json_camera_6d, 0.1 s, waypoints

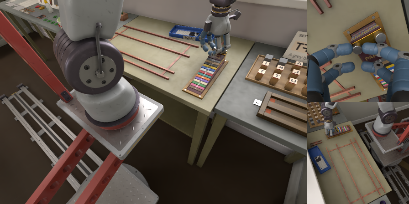R 243 -210 623, 12 61 79, 40 69 -59, 13, tips 18 -15 131, 18 14 131, -18 13 131, -18 -14 130. Base. Camera 1225, -11 -61 -78
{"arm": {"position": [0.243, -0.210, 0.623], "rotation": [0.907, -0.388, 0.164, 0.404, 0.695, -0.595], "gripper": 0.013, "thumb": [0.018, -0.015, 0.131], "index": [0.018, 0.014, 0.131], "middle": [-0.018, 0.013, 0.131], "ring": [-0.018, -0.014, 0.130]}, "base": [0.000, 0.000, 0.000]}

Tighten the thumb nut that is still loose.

{"arm": {"position": [0.242, -0.209, 0.623], "rotation": [0.904, -0.393, 0.167, 0.411, 0.692, -0.593], "gripper": 0.015, "thumb": [0.018, -0.017, 0.131], "index": [0.018, 0.015, 0.130], "middle": [-0.018, 0.008, 0.131], "ring": [-0.018, -0.009, 0.130]}, "base": [0.000, 0.000, 0.000]}
